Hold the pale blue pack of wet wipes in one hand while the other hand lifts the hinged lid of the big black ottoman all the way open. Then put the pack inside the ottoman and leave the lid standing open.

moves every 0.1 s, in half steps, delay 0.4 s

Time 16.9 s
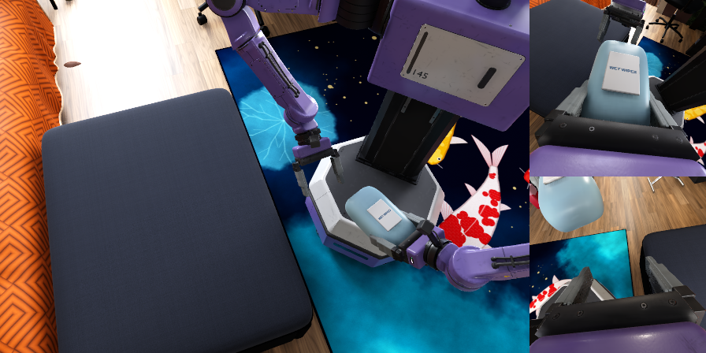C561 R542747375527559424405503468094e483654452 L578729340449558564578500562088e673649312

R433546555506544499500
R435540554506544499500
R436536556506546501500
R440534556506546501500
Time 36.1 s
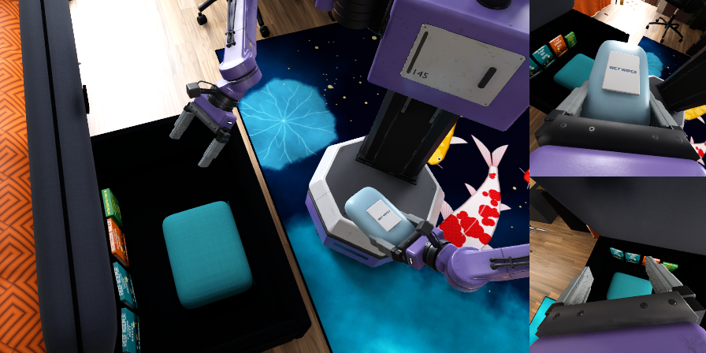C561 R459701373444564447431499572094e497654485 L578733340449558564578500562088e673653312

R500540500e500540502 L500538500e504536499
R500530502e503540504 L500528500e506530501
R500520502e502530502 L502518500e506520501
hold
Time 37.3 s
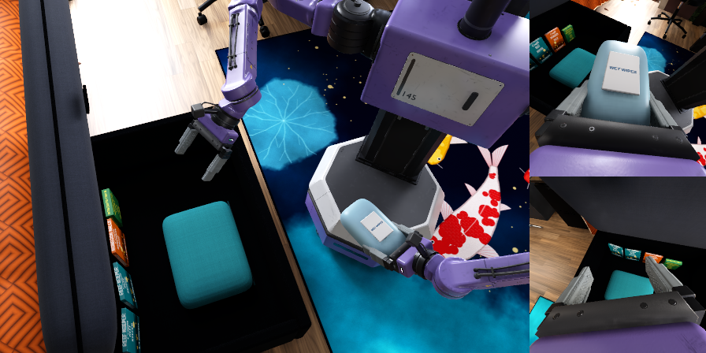C561 R459716373444564447431499572094e498669485 L578747340449558564578500562088e674667312

R502556500e500552500 L500554500e502550500
R500566500e500558500 L500564500e500558500
R500572500e500558500 L500570500e500562500
R500564500e500554500 L500562500e500556500
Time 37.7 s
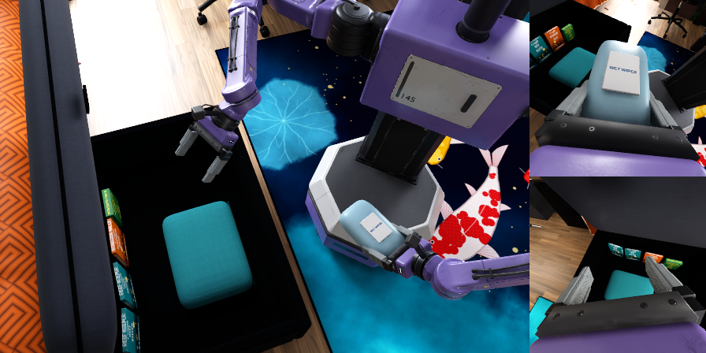C561 R459719373444564447431499572094e498673485 L578751340449558564578500562088e673671312

R502556500e500550500 L500556500e502550500
R502552500e500550502 L500550500e504548499
R500558502e500554502 L500556500e502552500
R500558500e500556502 L500558500e502554500
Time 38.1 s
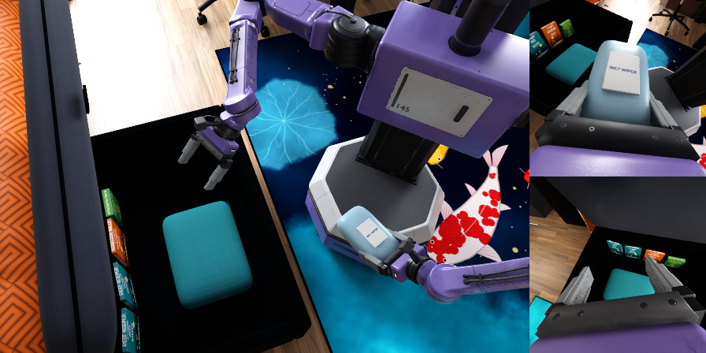C561 R459731373444564447431499572094e497683485 L578762340449558564578500562088e673682312

R500558500e500558502 L500558500e502554500
R500556500e500558502 L500556500e504552499
R500558500e500556500 L500556500e504552499
R500558500e500556502 L500554500e504552499
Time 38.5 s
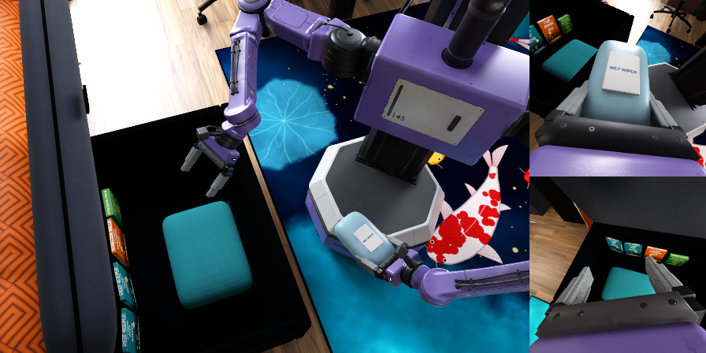C561 R459740373444564447431499572094e497693485 L578772340449558564578500562088e673692312

R500558500e500556500 L500556500e504552499
R500560500e500558502 L500558500e504554499
R500560500e500556502 L500558500e502554500
R500558500e500556502 L500558500e504554499
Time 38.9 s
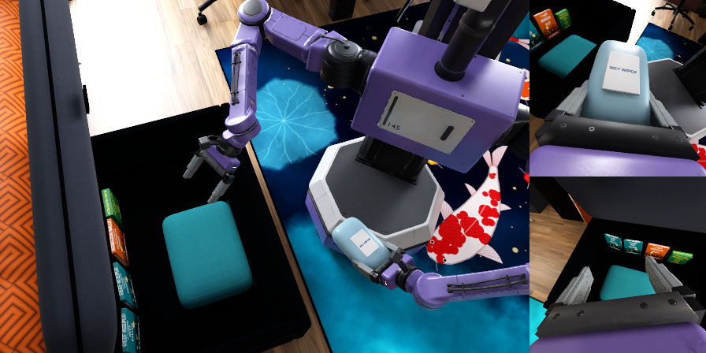C561 R459751373444564447431499572094e497703485 L578783340449558564578500562088e673701312

R500556500e502556502 L500554500e504552499
R502550500e500550502 L502548500e504546499
R500540502e503550504 L502538500e506538501
R502528502e502536502 L500526500e506528501
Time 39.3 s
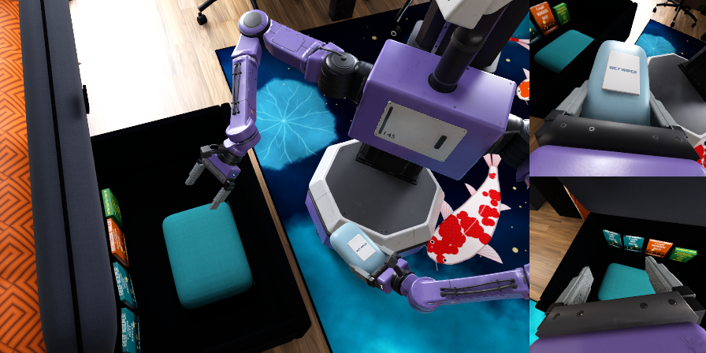C561 R459760373444564447431499572094e497713485 L578792340449558564578500562088e673711312

R500514500e503524504 L500514500
Re500508500
hold
hold
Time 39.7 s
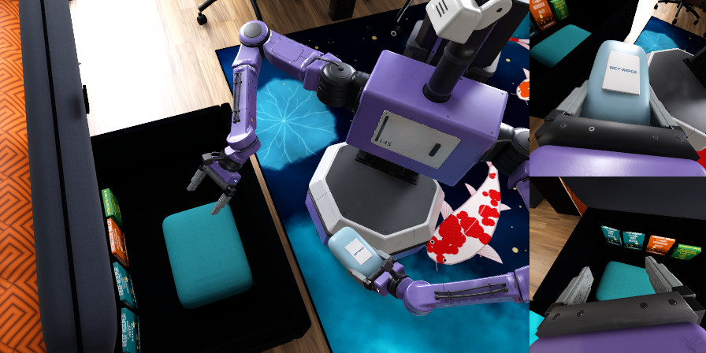C561 R459768373444564447431499572094e498721485 L578800340449558564578500562088e673719312

hold
R508500497500492500500 L500492500
R515496494500482500500 L500484500
R527492490500470500500 L502472498
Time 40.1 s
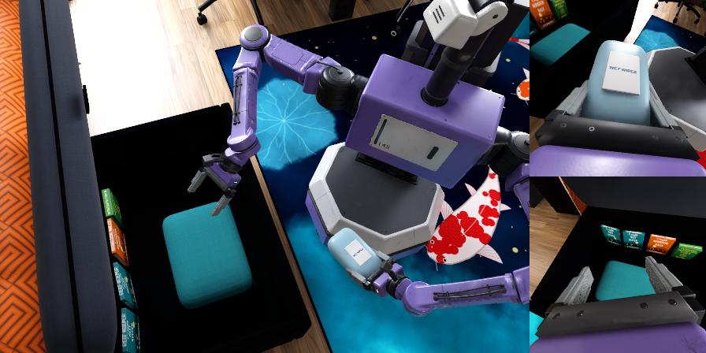C561 R459769373444564447431499572094e498722485 L578801340449558564578500562088e674720312

R533490489498462498500 L502466498
R538488486498458498500 L502458498
R542486485496456499500 L502450498
R546484483496454499500 L502442498
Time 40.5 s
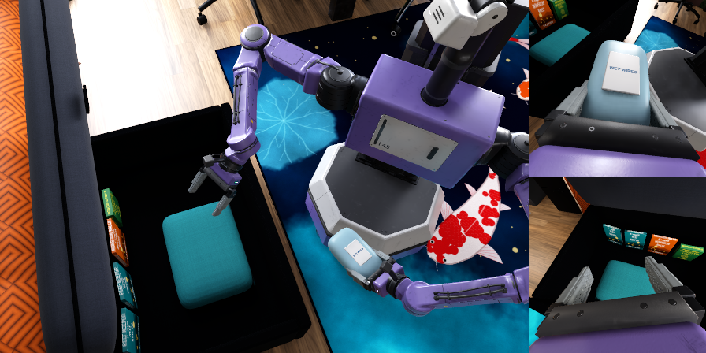C561 R461768372448564444426499568094e499722487 L578799340449558564578500562088e674718312

R548484485498454498500 L503434495
R550482484498452498500 L503430495
R552482484498452498500 L503428495e526464510
R554480484496452499500e498488498 L502428498
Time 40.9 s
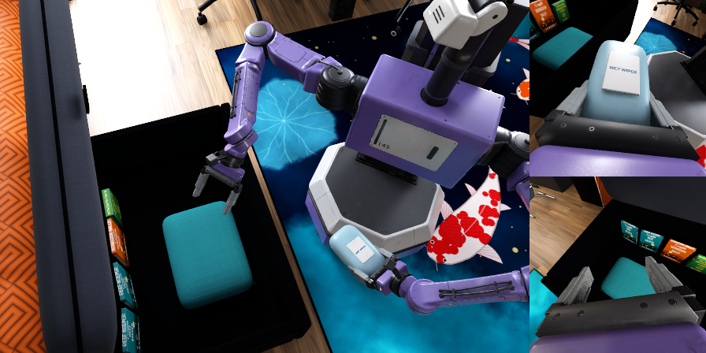C561 R468766370464564432412500547094e502722490 L579791340449558564578500562088e676713313

R556480483496454499500e495494497 L502428498
R560480485498454500500 L500428500500498500500
R562478484498454500500 L495430505502494500500
R564476484498452498500 L484438513502488502500
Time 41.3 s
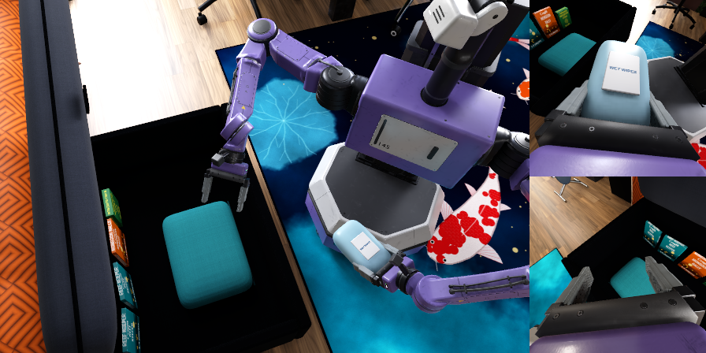C561 R476762367485563424402501520094e503721491 L579778339449558564578500562088e680706314

R566476484498452498500 L475448522502482502500
R568474484498452498500 L468462527500478502500
R573474485498454498500 L466472529500476500500
R577472484498454498500 L470480527500476500500
